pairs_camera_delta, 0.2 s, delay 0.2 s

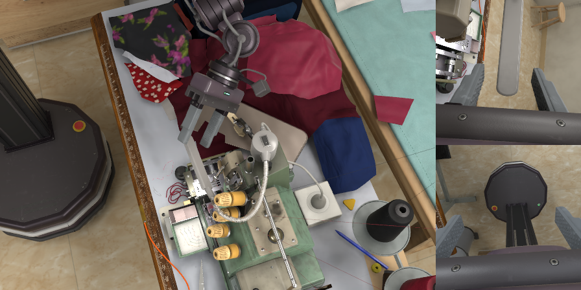R -548 -93 693, 0 43 91, -95 28 -13, 110. L -43 -12 886, -41 89 19, -61 -11 -79, 56. Camera 1006, 0 -43 -90

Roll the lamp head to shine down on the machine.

R: position x=+0 y=+1 z=+0 rotation rx=+0.0 ry=+0.1 rz=+0.0 | L: position x=-12 y=+28 z=+6 rotation rx=+0.1 ry=-0.1 rz=+0.0 grip=-16
